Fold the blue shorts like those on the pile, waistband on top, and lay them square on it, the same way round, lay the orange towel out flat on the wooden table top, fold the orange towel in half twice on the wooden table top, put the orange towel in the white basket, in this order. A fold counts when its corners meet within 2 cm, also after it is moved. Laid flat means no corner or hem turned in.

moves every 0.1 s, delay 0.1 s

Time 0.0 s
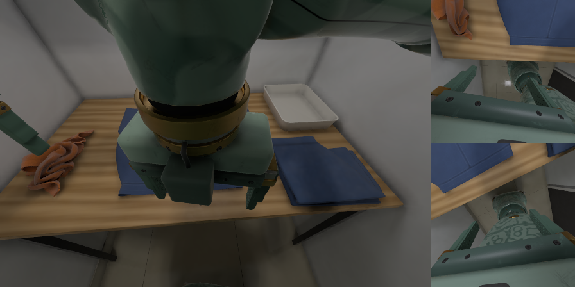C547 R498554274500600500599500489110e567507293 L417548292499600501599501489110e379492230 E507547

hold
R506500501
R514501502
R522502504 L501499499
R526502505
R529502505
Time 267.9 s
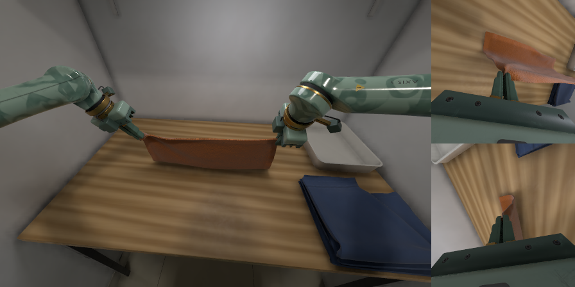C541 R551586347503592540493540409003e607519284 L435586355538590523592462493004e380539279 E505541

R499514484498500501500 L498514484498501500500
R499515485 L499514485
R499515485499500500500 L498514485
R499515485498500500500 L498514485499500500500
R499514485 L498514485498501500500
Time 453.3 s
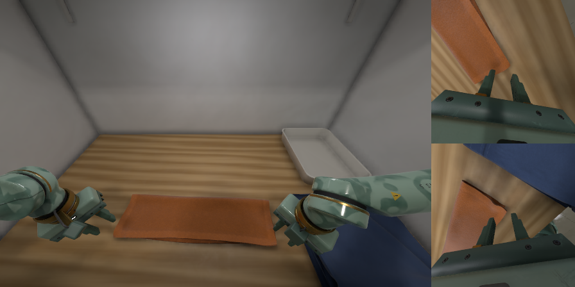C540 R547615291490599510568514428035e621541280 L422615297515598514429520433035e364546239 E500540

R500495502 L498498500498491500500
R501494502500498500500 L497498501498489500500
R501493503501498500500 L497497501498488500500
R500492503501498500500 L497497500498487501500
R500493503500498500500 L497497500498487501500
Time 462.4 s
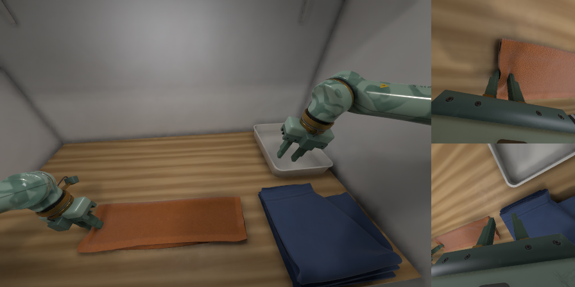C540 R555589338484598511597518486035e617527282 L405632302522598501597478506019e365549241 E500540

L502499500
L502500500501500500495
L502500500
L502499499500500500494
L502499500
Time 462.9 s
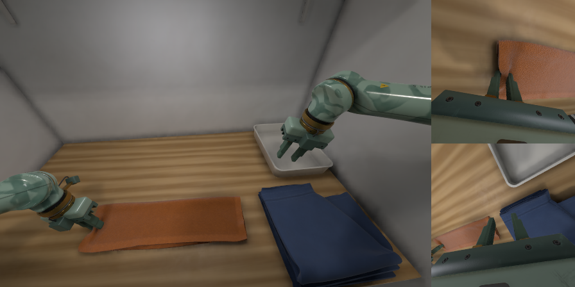C540 R555589338484598511597518486035e617527282 L406631302522598502597478506013e365549242 E500540

L502500500
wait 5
L500499499
hold
L501499500
hold
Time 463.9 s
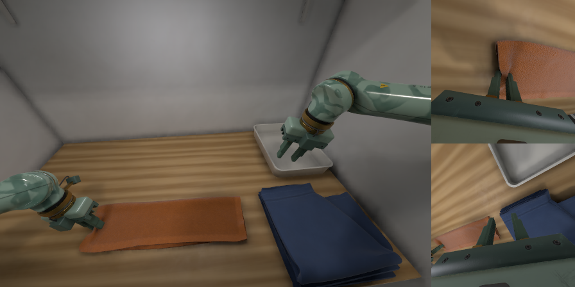C540 R555589338484598511597518486035e617527282 L407631302522598501597478506013e365549242 E500540

hold
hold
L501496500
L503493500
L505490499
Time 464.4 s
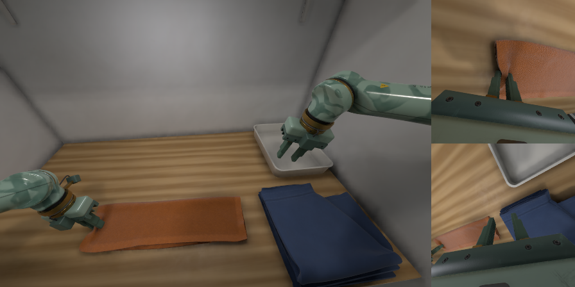C540 R555589338484598511597518486035e617527282 L407630302522598501597478506013e365549242 E500540

L506488499
L506487500
L507486500
L507485500
L508485500
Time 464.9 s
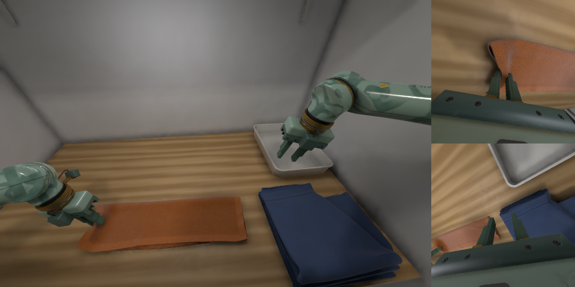C540 R555589338484598511597518486035e617527282 L411623302522598502597478506013e365548241 E500540

L509484500
L511483500
L512483500500500501500
L512483500
L513482501499500501500
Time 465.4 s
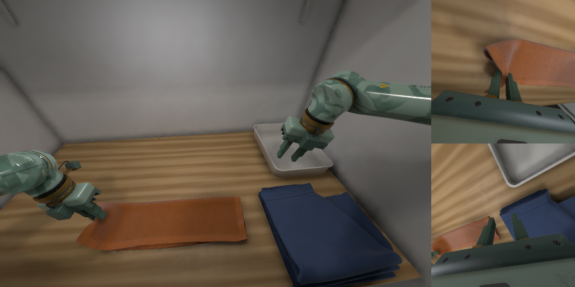C540 R555589338484598511597518486035e617527282 L415615303521598502597479506013e365547242 E500540

L514482500499500502500
L516482501
L517483500500500501500
L517484500500501501500
L517484501500500501500e505494515
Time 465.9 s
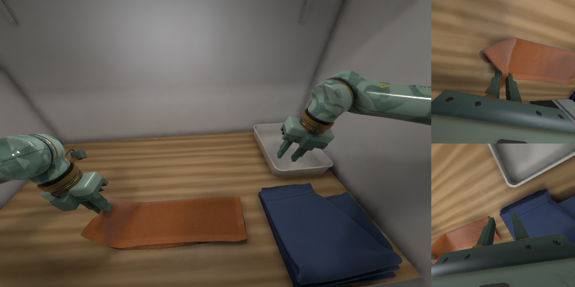C540 R555589338484598511597518486035e617527282 L425605303519598501598481506013e366546248 E500540

L518485501500500502500
L519486500
L519487500500500502500
L519487501500500503500
L519488500499500503500
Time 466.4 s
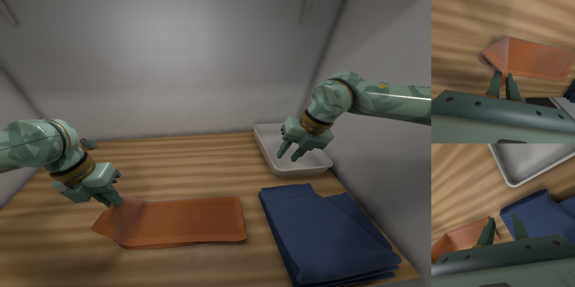C540 R555589338484598511597518486035e617527283 L434598304516599501599484506013e370544257 E500540

L519489500499500503500
L519490500500500503500
L519490501500500503500
L518491501500500503500
L517492500500500502500
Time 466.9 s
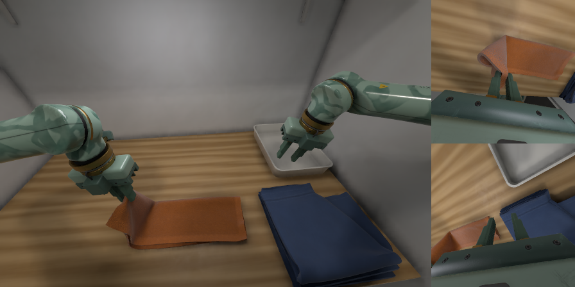C540 R555589338484598511597518486035e617527283 L445592305509600500599491506013e376540270 E500540

L517492500500500502500
L516492500500500502500
L515493500500500502500
L514494500500500502500
L512494500500500502500
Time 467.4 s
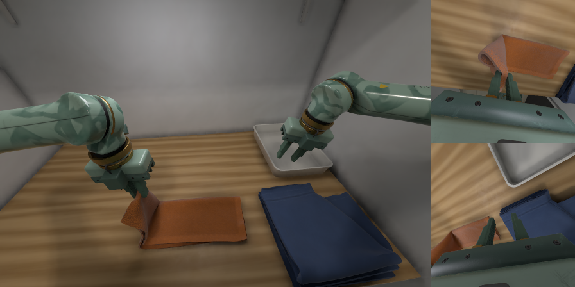C540 R555589338484598511597518486035e617527282 L454588306505600500600495506013e383536279 E500540

L511495500
L510496500500500501500
L508496500
L505497500500500501500
hold
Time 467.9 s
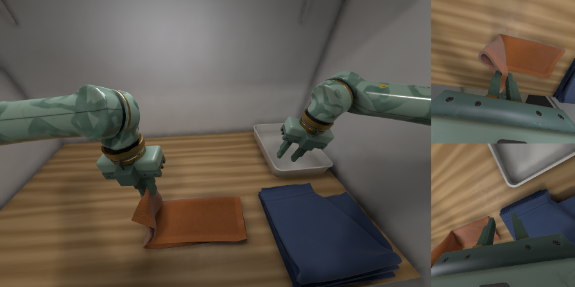C540 R555589338484598511597518486035e617527282 L460586306502600500600498506013e389533284 E500540

hold
hold
hold
hold
hold
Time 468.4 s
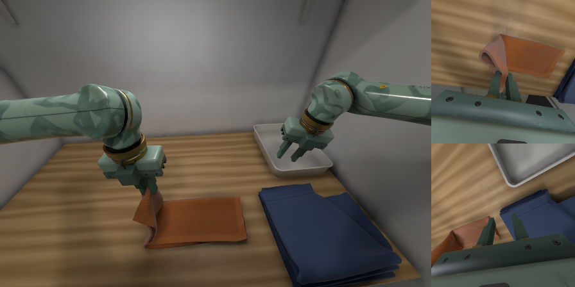C540 R555589338484598511597518486035e617527282 L460585306502600500600498506013e390532285 E500540

hold
L504500500
L508501500500500501500
L511502500500500502500
L513502501500500502500
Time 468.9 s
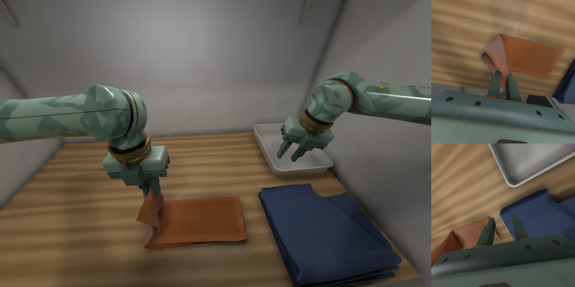C540 R555589338484598511597518486035e617527282 L462586306501600500600499506013e392532286 E500540

L514502501500500502500
L515502500500500502500
L517503500500500502500
L518504501500500502500
L519504501500500502500
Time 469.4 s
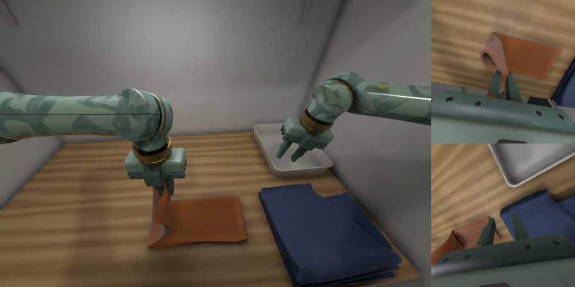C540 R555589338484598511597518486035e617527283 L471588307496600499600504506013e401530292 E500540

L520504501500501503500
L521505501500501503500
L521507501500500503500
L521508501501500503500
L520508501501500503500
